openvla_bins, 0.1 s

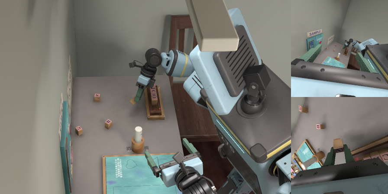R -35 5 2141, -34 87 37, 25 -29 92, 26. L 63 153 1354, -37 -49 79, 93 -29 25, 110. Base. Camera 1550, 4 -74 -67

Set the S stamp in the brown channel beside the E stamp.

137 128 129 115 158 131 41 128 128 128 128 128 128 255 128 128 128
